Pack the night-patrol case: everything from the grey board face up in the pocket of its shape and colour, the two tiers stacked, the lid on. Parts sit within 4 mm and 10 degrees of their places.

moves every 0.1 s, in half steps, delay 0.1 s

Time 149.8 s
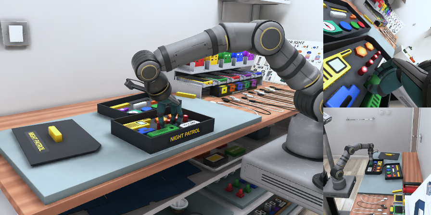C517 R508576454499600502571500570026t513520604i518558605m502558605e567510447

R500508502
R502506502
R502504502
hold
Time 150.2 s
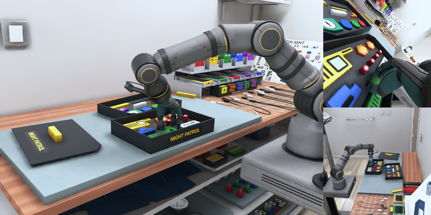C517 R508578454499600502571500570026t513520604i518558606m502558605e567511446

hold
Rt500516496i500490497m501494498
Rt500506499i500497499m500498499
R500498502t500499500i500501500m500501500
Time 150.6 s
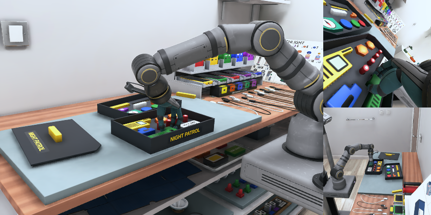C517 R508578454499600502571500570026t513519604i518558605m503558605e567511446

Rt500499500i500502500
Rt500499500i500502500m500502500
R500496502t500498500i500502500m500503500
R503484506t500495500i500506500m500506500
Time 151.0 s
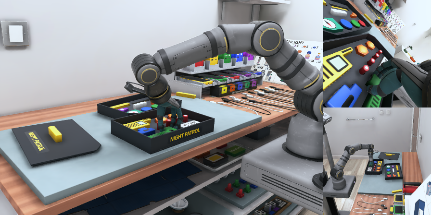C517 R508578454499600502571500570031t513517604i518560605m503560605e567511447

R503468514500498500500i500505500
R510452541t500497500m501503500
R516448571502496498500t500505500i500496500m501497500
R524462612502494498500m501495500
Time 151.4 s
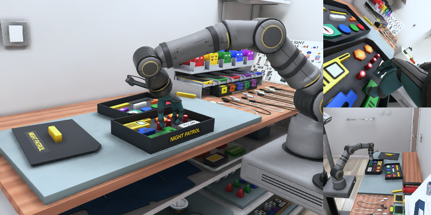C517 R509573457499600502571500571040t513513604i518565605m503565605e568509447

R531480640502490498500t500506500i500495500
R534494660502490498500t500501500i500499500m500500501
R535498666502490498500t500506499i499495499m500499500
R535498668502490498500t500501500i500498500m500498500
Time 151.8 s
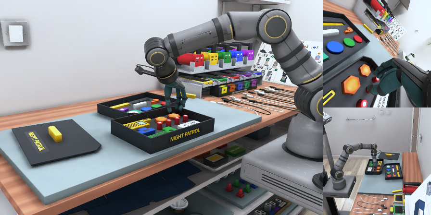C517 R514569481500600503567498574030t513519604i518560605m504561605e574503454

R535498668502490498500t500505499i500496499m500497499
R537498665502488498500t501511497i500492498m500495498
R537498665502490498500t500499500i500501500m500499500
R537500665502490498500
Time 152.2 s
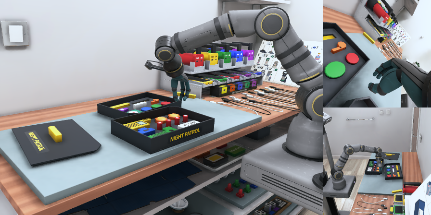C517 R520569510501600503562497578017t513526603i518554604m504557604e577501462

R535500668502490498500
R535498668504488500500
R535498668504488500500
R535498666504488500500
